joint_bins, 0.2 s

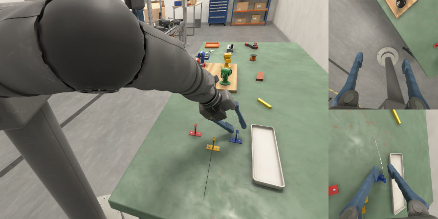R joints 100 20 -127 87 -138 47 5, 713 -79 44, 62 12 -77, 77 -29 57, 28. L joints 121 68 -98 119 -115 128 -157, 407 330 281, 0 0 -100, 28 -96 0, 124. Camera 446 -538 449, 4 83 -55, 99 -9 -7

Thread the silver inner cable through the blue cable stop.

132 139 126 137 134 127 123 58 128 128 128 128 128 128 128 255
